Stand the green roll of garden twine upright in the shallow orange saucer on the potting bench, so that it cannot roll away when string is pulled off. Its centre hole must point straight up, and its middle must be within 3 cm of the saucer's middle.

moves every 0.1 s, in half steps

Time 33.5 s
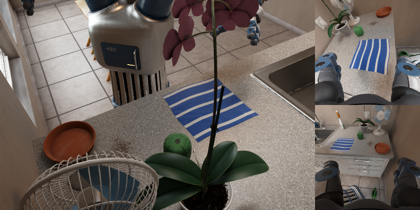C545 R408577445551544426416509447115t500428616i515570617m485570617e393500540 L556602422445551434437527573115t500572616i515429617m485429617e546512478

Li500501500m500501500
L487502484504494502500t500495500i500506500m500506500
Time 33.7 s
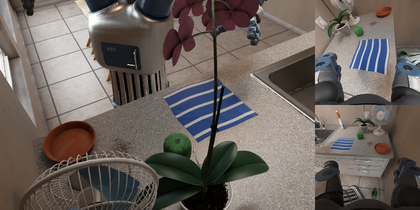C545 R408577445551544426416509447115t500428616i515570617m485570617e393500540 L556602421445551433436527572115t500572616i515430617m485430617e546512478

L467508455508484501500t500489500i500511500m500511500
L453512434513476501500t500493502i500502501m500502501
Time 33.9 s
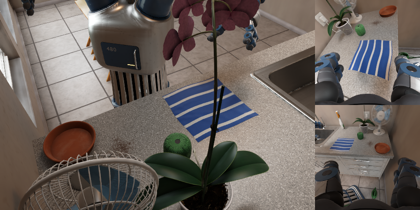C545 R408577445551544426416509447115t500428616i515570617m485570617e393500540 L551604415450553432431523569106t500565617i515437618m485437618e544511478

L444514423516472503500t500488503i500509502m500509502
L441516420516470503500t500499499i500503499m500503499
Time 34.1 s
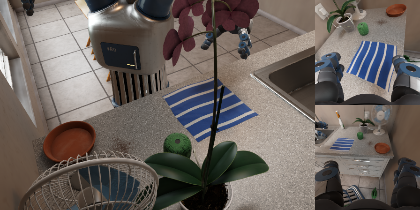C545 R408578445551544426416509447115t500428616i515570617m485570617e393500540 L545605406457557430424518562100t500561618i515438619m485438619e542510477

L442516418514470502500t500499498i500502499m500502499
L442518418516470503500i500500498m500500498
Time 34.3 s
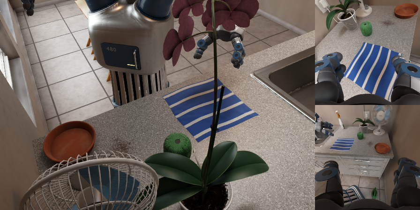C545 R408577445551544426416508447115t500428616i515570617m485570617e393500540 L538607397464560429417514554099t500561617i515440618m485440618e540510475

L442520418516470503500t500497500i500502500m500502500
L442520418516470503500t500486502i500511501m500511501
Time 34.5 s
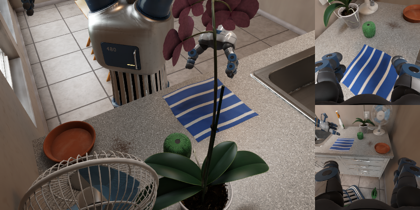C545 R408577445551544426416509447115t500428616i515570617m485570617e393500540 L531610388471565429411510545096t500560616i515441618m485441618e537510471

L442520418514470502500t500497500i500502500m500502500
L442520418514470502500t500503499i500498499m500498499
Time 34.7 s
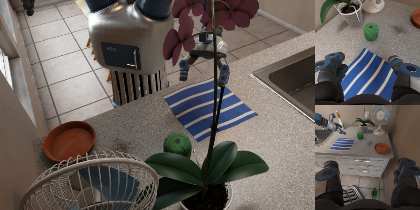C545 R408577445551544426416508447115t500428616i515570617m485570617e393500540 L525612379479569430406506535087t500555617i515445618m485445618e534512465

L442524418516470503500
L442526418516470503500
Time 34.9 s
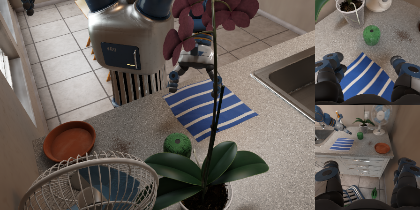C545 R408577445551544426416508447115t500428616i515570617m485570617e393500540 L518615370485573433403503524095t500559616i515442617m485442617e529515457

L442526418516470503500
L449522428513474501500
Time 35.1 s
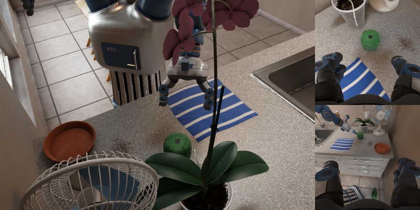C545 R408578445551544426416509447115t500428616i515570617m485570617e393500540 L512618361491577437401500514097t500560616i515441617m485441617e521518450

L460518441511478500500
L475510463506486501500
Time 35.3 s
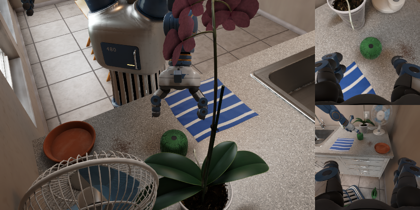C545 R408578445551544426416509447115t500428616i515570617m485570617e393500540 L508620357495579439400500508097t500560616i515441617m485441617e514522445

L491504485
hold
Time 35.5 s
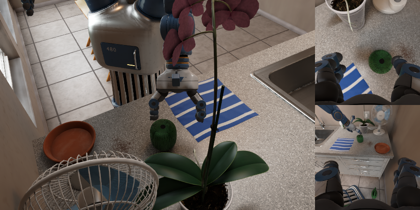C545 R408578445551544426416509447115t500428616i515570617m485570617e393500540 L507620355497580440400500505097t500561616i515441617m485441617e512523443

hold
L497500503
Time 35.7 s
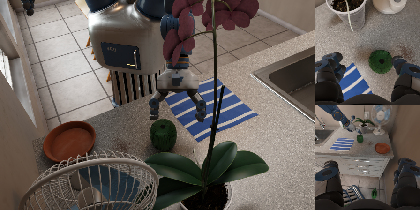C545 R408577445551544426416509447115t500428616i515570617m485570617e393500540 L507620355497579439400500505097t500561616i515441617m485441617e512523443

L486500518
L473500536500498500500
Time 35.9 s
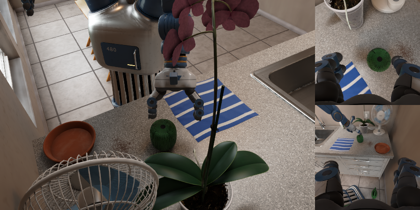C545 R408578445551544426416509447115t500428616i515570617m485570617e393500540 L506620356496579439400500506097t500561616i515441617m485441617e510522444

L462498547
L458498552501498498500e429478524
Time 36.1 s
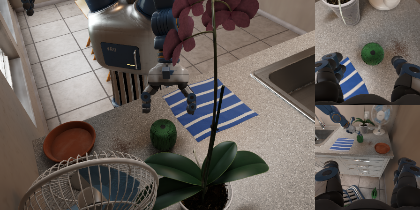C545 R408577445551544426416509447115t500428616i515570617m485570617e393500540 L501620363497579439400500505097t500561616i515441617m485441617e504519446

L466498544e433482523
L475498533e451490518
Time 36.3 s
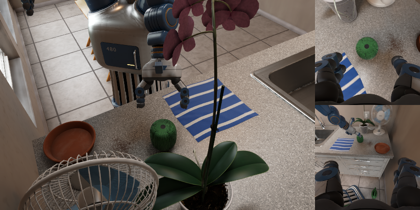C545 R408577445551544426416509447115t500428616i515570617m485570617e393500540 L497620367498579439400500504097t500561616i515441617m485441617e496517449

L488500517e474496510
L498500506
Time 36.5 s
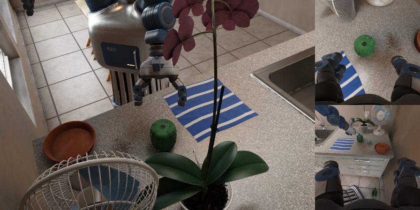C545 R408578445551544426416509447115t500428616i515570617m485570617e393501540 L496620369498579439400500504097t500561616i515441617m485441617e493516450

hold
hold
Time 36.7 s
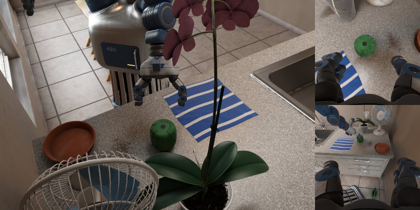C545 R408577445551544426416509447115t500428616i515570617m485570617e393501540 L496620369498580439400500504097t500561616i515441617m485441617e492516450

L502516486t500498500i500503500m500503500
L506532470502500501500t500495500i500506500m500506500
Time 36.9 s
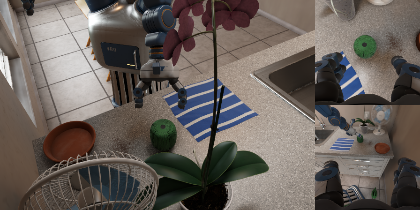C545 R408577445551544426416508447115t500428616i515570617m485570617e393501540 L496622367498580440400500504095t500560616i515442617m485442617e492518449

L506542461
L505546459t500495500i500506500m500506500
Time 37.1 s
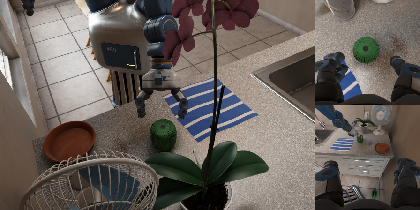C545 R408577445551544426416509447115t500428616i515570617m485570617e393501540 L497627362498580440400500504089t500557616i515446617m485446617e494522444

L501544463t500495500i500506500m500506500
L499538471t500495500i500506500m500506500
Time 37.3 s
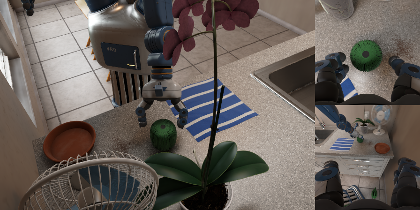C545 R408577445551544426416509447115t500428616i515570617m485570617e393501540 L497632358498580440400500504083t500554616i515449617m485449617e494527440

L501530478t500495500i500506500m500506500
L500520485t500495500i500506500m500506500
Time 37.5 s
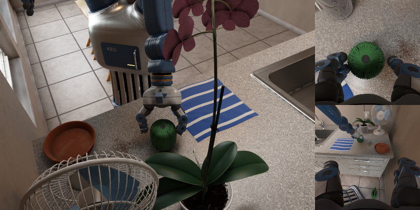C545 R408577445551544426416509447115t500428616i515570617m485570617e393501540 L497636356498580440400500504077t500551616i515452617m485452617e493531437

L499510493t500495500i500505500m500505500
Lt500495500i500505500m500505500
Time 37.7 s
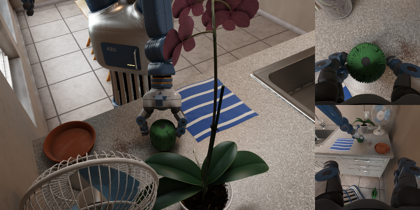C545 R408577445551544426416509447115t500428616i515570617m485570617e393501540 L497636355498580440400500504071t500549616i515455617m485455617e493532436

Lt500495500i500505500m500505500
L502498501t500495500i500505500m500505500
Lt500500499i500502500m500502500
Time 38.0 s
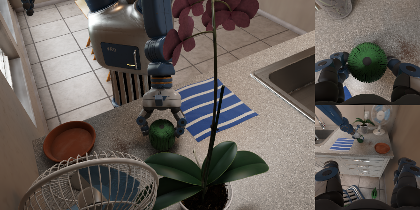C545 R408577445551544426416509447115t500428616i515570617m485570617e393501540 L497636355498580440400500504067t500546616i515457617m485457617e493532436

Lt500494499i500504500m500504500
Lt500488498i500509499m500509499
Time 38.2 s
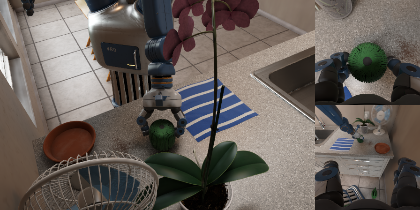C545 R408578445551544426416509447115t500428616i515570617m485570617e393501540 L497636355498580440400500504067t500546616i515457617m485457617e493532436

Lt500483497i500513498m500513498
hold
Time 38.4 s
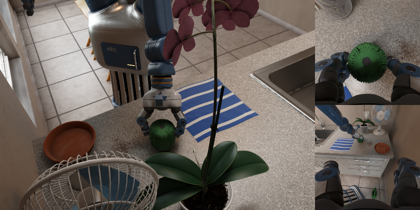C545 R408578445551544426416509447115t500428616i515570617m485570617e393501540 L497636355498580440400500504064t500545615i515458617m485458617e493532436

Lt500483496i500514497m500514497
hold
hold
Lt500483497m501514497
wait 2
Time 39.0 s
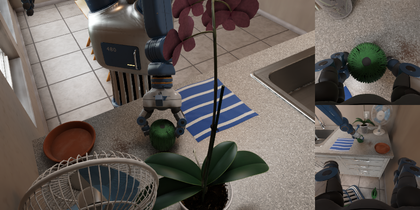C545 R408577445551544426416509447115t500428616i515570617m485570617e393501540 L497636355498580440400500504064t500544615i515458617m485458617e493532436

L493472501
L480446500500502500500
